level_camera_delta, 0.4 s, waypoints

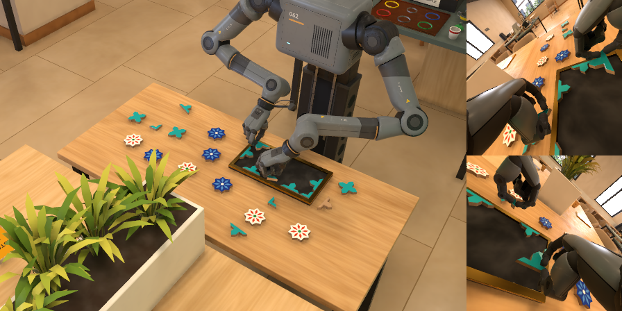R 118 1318 1523, -1 100 0, -70 -1 -72, 0, tips 17 34 107, 25 55 109, 6 45 64, -14 42 56. L 160 1307 1340, 0 100 -1, 100 0 -2, 0, tips 17 -36 108, 25 -56 109, 6 -45 63, -14 -43 56. Base. Camera 1364, 2 67 74, 100 -3 0

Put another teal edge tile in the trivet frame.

R544510502500497500500t501506497i500493496m500500500r500500500 L500500500500500500500t501493497i500507496m500501500r500500500 B500500500
